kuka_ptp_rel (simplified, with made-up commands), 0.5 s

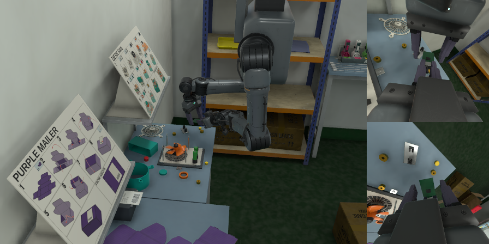R joints -13 3 -5 107 5 -108 41, 304 -238 96, -24 -3 -97, -61 -77 18, 61. L joints -7 2 -71 83 28 -18 11, 272 -211 100, 62 -60 -51, -61 -77 17, 15. Torso joints 600. Base. Camera 101 1527 1134, 13 -85 -51, -99 -15 0

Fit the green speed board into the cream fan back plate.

R: PTP_REL {A1 0.05, A2 0.52, A3 -0.53, A4 5.78, A5 -1.10, A6 -3.19, A7 -1.83}
L: PTP_REL {A1 -0.32, A2 1.20, A3 0.35, A4 1.86, A5 -0.48, A6 -0.95, A7 0.19}
L: GRIP(8.9)
